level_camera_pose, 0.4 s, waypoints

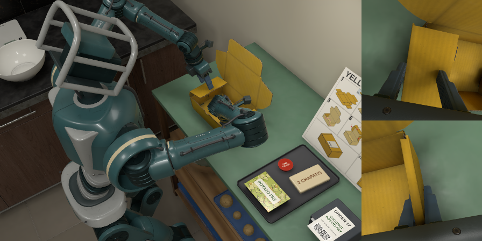R 114 1217 1040, 42 87 28, 55 0 -83, 9. L -11 1140 1210, 27 96 -1, 51 -15 -85, 50. Base. Camera 1243, -7 74 66, 100 10 0
R529804510542587528555500417009 L497785552527596499551485415050 B500500500

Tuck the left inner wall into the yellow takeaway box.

R529805510543586528556500417008 L493775558509599493542490410066
